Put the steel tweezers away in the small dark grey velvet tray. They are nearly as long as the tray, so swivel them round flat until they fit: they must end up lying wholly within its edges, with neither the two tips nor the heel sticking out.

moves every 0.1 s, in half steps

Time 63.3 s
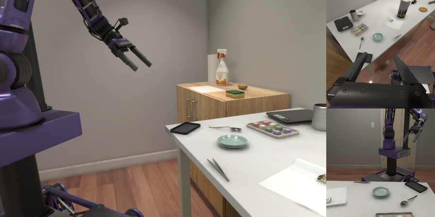C513 R481512470567566467449509415080e417420423

hold
R508506488500504500500
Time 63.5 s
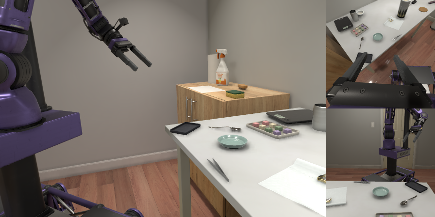C513 R481512470567566467449509415080e417420423

R522516471497510499500
R541530448497516499500
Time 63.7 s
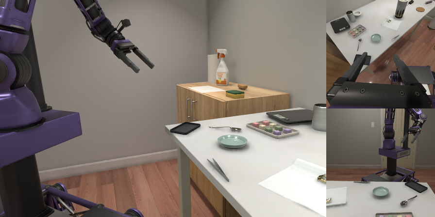C513 R484514466566566463445508417080e419420423

R555540431497522499500
R561546420496526500500
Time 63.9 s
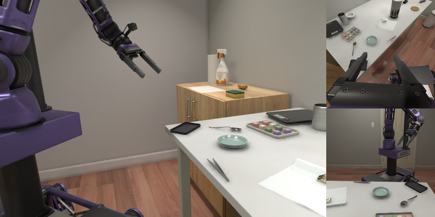C513 R490519458562565456437508422080e423422423

R561548420495528498500
R560548420495528498500
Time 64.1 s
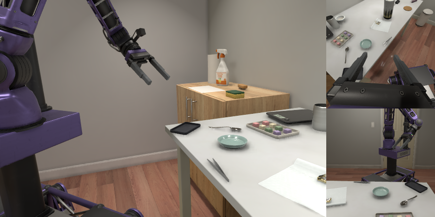C513 R497524449558564449430507429080e430425423

R561548418496526500492
R559548419496526500500
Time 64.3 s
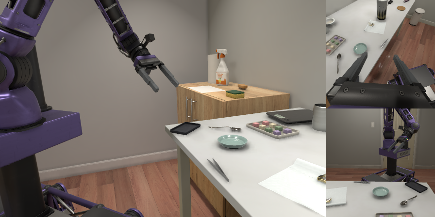C513 R503529440552563442423505436072e437428422

R558548421496526500484
R560550422496526500500e568548486
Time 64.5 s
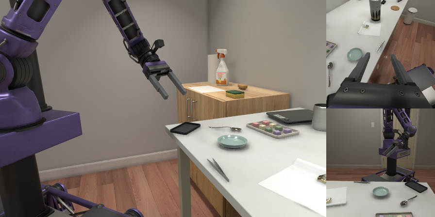C513 R509535432546562436417504444063e444433421

R559552423496526500491e567552484
R557554424496526500500e564556486
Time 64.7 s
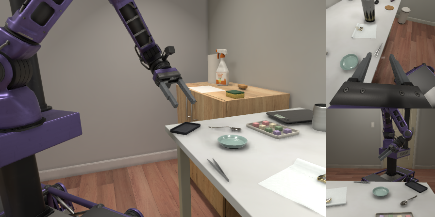C513 R516540423539561431412503453054e451438419

R556554426496526500492
R556556426496526500500
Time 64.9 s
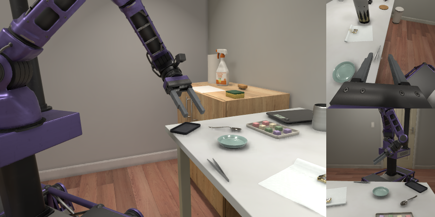C513 R520545417533561428408502460046e458444417

R554558427494526501500
R548558434496524502500
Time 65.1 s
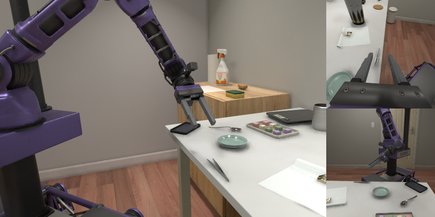C513 R527553408523559423404501472046e464452416

R539552449496520502500
R526540463497514499500
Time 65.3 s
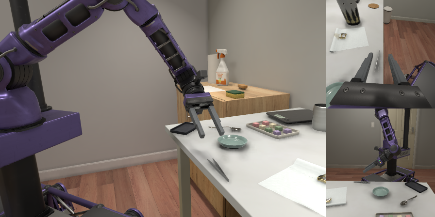C513 R531558402517558421402500479046e469459415

R518532477498510501500
R510520487500506500500
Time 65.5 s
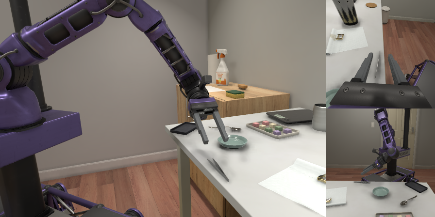C513 R533561400514558420402500482046e471463415

hold
R500500500
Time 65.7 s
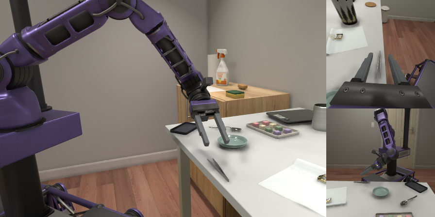C513 R533561400514558420402500482046e472464415

hold
R500500500
R500510496
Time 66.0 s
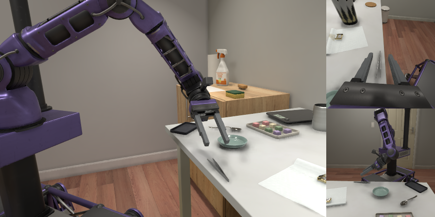C513 R533561400514558420402500482046e472464415

R502526490
R503544488
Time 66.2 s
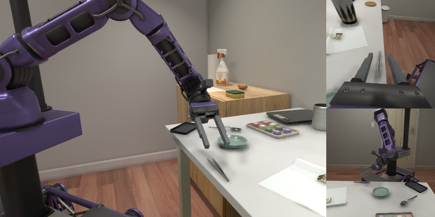C513 R533564399514558420402500482046e473466415

R502560488
R501558491
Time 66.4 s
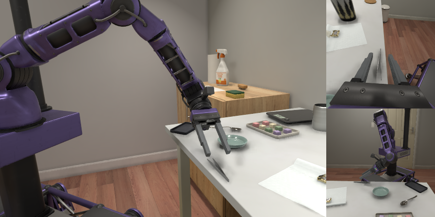C513 R533570398514558420402500482046e474470415

R500546496
R500532500
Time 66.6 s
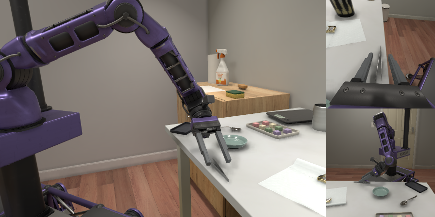C513 R533575397514558420402500483046e476474415

R500522500
R500510500
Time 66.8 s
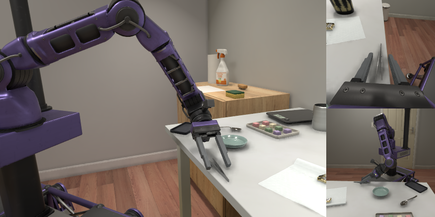C513 R533578397514558420402500482046e477475415

R500504500
R500502500500500500460
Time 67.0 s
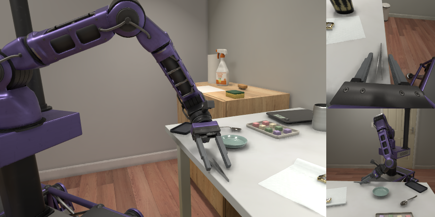C513 R533578397514558420402500482046e477476415

R500500500500500500460
R500498500500500500462
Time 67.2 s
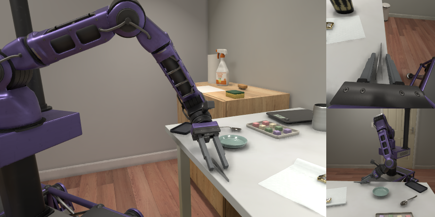C513 R533578397514558420402500482023e477476416

hold
R500500500
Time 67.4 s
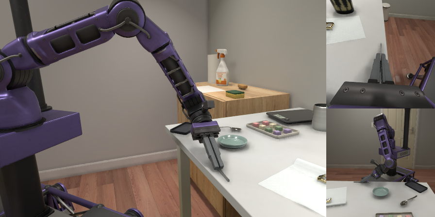C513 R533578397514558420402500482002e477476415

hold
hold
hold
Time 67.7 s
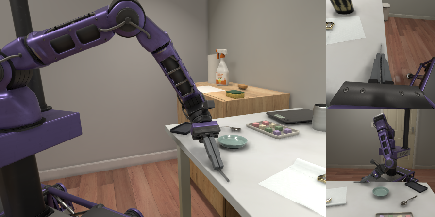C513 R533578397514558420402500482002e477476415

R499486503
R499470507500498500500
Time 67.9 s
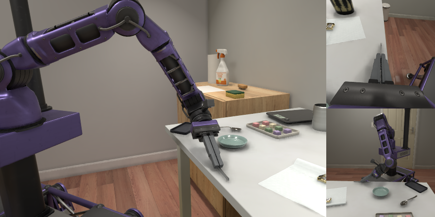C513 R533576397515558420402500482002e476475416

R500462515500488500500
R500464526500478500500
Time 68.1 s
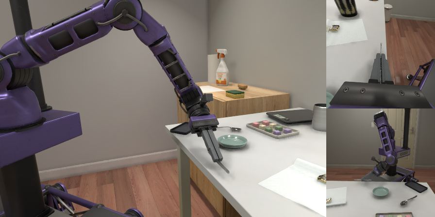C513 R533572399519558421403500477002e475471416

R499462539500470500500
R499464548500466500500
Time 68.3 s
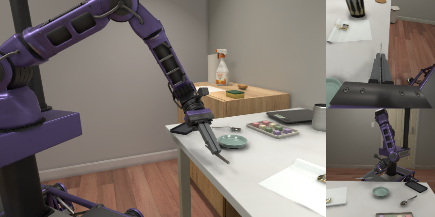C513 R533569403526558423405500468002e472466417

R498468553500464500500e476458506
R496474558501464502500
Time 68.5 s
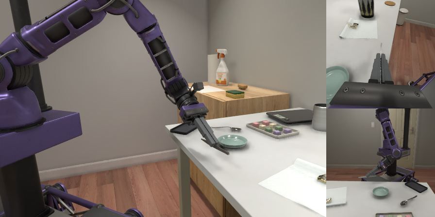C513 R533565410539558428412500453002e470461417

R495478561501464502500
R495482561500464500500
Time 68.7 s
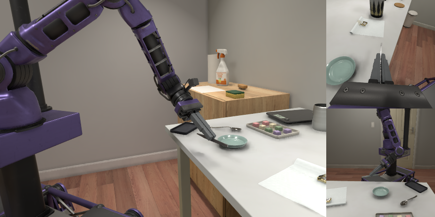C513 R533563416548558434419500441002e467457418

R494486563500464500500
R493486566500464500500
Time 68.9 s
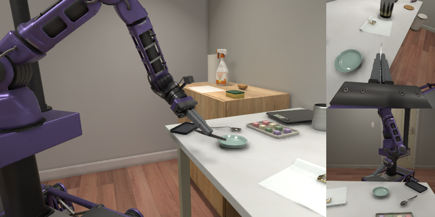C513 R532561423556558441428500431002e465454420

R493488566500464500500
R493492566500464500500
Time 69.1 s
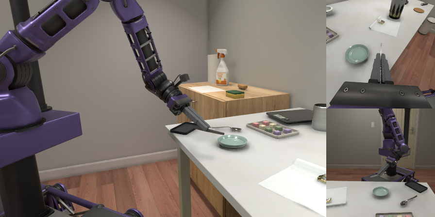C513 R531560430564558449438500422002e463452421

R493494566500464500500
R493496566501464502500
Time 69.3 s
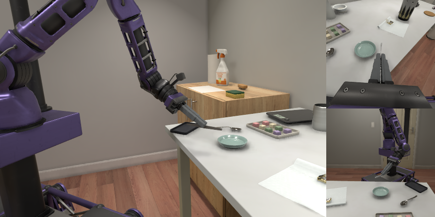C513 R531559437570558458449500414002e462450423

R492496569503462501500
R490498569502462499500
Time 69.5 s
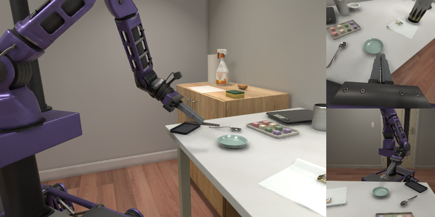C513 R530559445575558469461500408002e461449423

R490502567500464500500
R491502567500464500500
